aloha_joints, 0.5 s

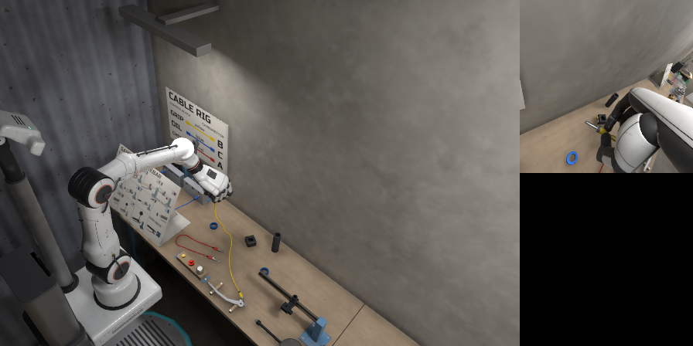R joints -11 -3 116 -58 67 75, 567 -6 226, 7 7 -100, 48 -88 -3, 0, tips 24 54 154, 26 79 157, 10 64 89, -14 61 79, -31 60 72. Torso joints 528. Base. Camera -222 -851 1439, 58 46 -68, 67 -74 8
[-0.199, -0.052, 2.027, -1.004, 1.166, 1.316, 0.00, 0.024, 0.054, 0.154, 0.026, 0.079, 0.157, 0.010, 0.064, 0.089, -0.014, 0.061, 0.079, -0.031, 0.060, 0.072, 0.528, 0.000, 0.000, 0.000]

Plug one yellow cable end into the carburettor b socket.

[-0.468, 0.294, 1.829, -1.087, 1.493, 1.643, 0.00, 0.027, 0.073, 0.144, 0.030, 0.061, 0.145, 0.010, 0.064, 0.089, -0.015, 0.061, 0.079, -0.031, 0.060, 0.072, 0.528, 0.000, 0.000, 0.000]
